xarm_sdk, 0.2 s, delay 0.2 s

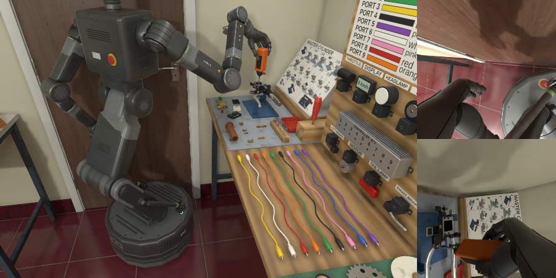R 485 -410 1114, -9 -48 -87, 99 -10 -5, 36, tips 14 20 124, 21 71 125, 4 71 125, -13 71 121, -28 67 109. L -71 258 531, -11 -55 -83, 5 -84 55, 96, tips 15 12 123, 21 -106 124, 4 -106 125, -13 -107 122, -28 -104 102. Base. Camera -747 -974 1484, 69 49 -54, 58 -82 0
right.set_servo_cartesian([484.6, -410.1, 1114.5, -176.8, 29.4, 85.8])
right.set_gripper_position(317)
right.move_thumb(14.1, 20.1, 124.5)
right.move_index(20.9, 70.7, 125.4)
right.move_middle(3.6, 71.1, 125.1)
right.move_ring(-12.7, 70.9, 121.5)
right.move_little(-27.7, 66.7, 109.1)
left.set_servo_cartesian([-70.6, 258.0, 531.0, 146.7, 6.8, -0.9])
left.set_gripper_position(850)
left.move_thumb(15.1, 12.0, 123.1)
left.move_index(21.1, -105.7, 124.2)
left.move_middle(4.0, -106.2, 125.3)
left.move_ring(-12.5, -106.9, 121.5)
left.move_little(-28.1, -104.4, 102.2)
base.move(0.0, 0.0, 0.0)

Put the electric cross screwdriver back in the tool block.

right.set_servo_cartesian([483.3, -410.1, 1108.3, -175.9, 29.2, 86.2])
right.set_gripper_position(179)
right.move_thumb(14.8, 57.8, 111.4)
right.move_index(20.7, 50.0, 119.4)
right.move_middle(4.8, 60.4, 121.1)
right.move_ring(-12.5, 65.6, 120.0)
right.move_little(-27.7, 65.7, 109.1)
left.set_servo_cartesian([-70.4, 257.9, 531.1, 146.8, 6.8, -0.9])
